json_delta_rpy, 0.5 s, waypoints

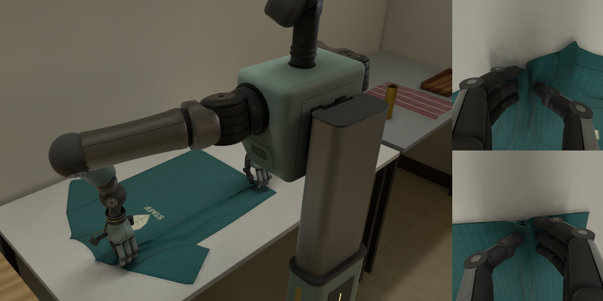R 396 -205 18, -1 -1 -100, -100 -7 1, 16, tips 0 -16 142, 23 18 145, 0 18 145, -23 18 145. L 357 398 18, -1 -2 -100, 100 6 -1, 20, tips 0 18 143, 23 -20 145, 0 -20 146, -23 -20 146. Base. Camera -692 890 1064, 65 -56 -51, -64 -76 2

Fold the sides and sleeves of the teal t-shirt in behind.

{"right": {"position": {"x": 0.0, "y": 0.1, "z": -1.7}, "rotation": {"roll": 0.0, "pitch": -0.1, "yaw": 0.0}, "grip": 0.00, "thumb": {"thumb_x": 0.0, "thumb_y": 13.2, "thumb_z": -4.8}, "index": {"index_x": 0.0, "index_y": -8.0, "index_z": -1.5}, "middle": {"middle_x": 0.0, "middle_y": -8.0, "middle_z": -1.5}, "ring": {"ring_x": 0.0, "ring_y": -8.8, "ring_z": -1.1}}, "left": {"position": {"x": 0.1, "y": 0.0, "z": -0.3}, "grip": 0.00, "thumb": {"thumb_x": 0.0, "thumb_y": -14.9, "thumb_z": -3.7}, "index": {"index_x": 0.0, "index_y": 10.0, "index_z": -1.7}, "middle": {"middle_x": 0.0, "middle_y": 10.3, "middle_z": -1.7}, "ring": {"ring_x": 0.0, "ring_y": 10.5, "ring_z": -1.8}}}
